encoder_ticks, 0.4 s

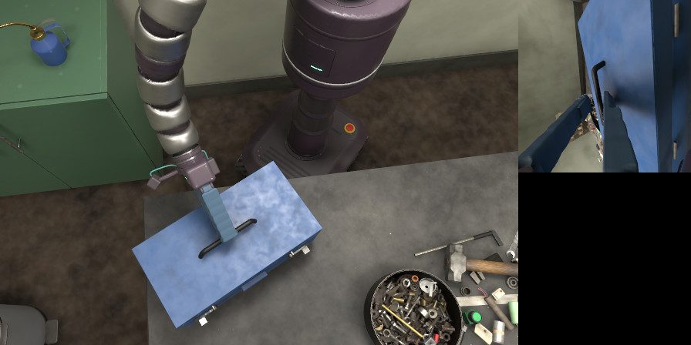R joints 32 24 -14 23 -79 -20 -73, 620 106 201, 34 76 -55, -18 -52 -83, 30. Torso joints 334. Camera 729 275 1134, -27 -20 -94, -61 79 1
2414,2318,1883,2308,1145,1816,1216,30,334

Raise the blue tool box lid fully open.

2393,2320,1883,2308,1175,1820,1208,30,334
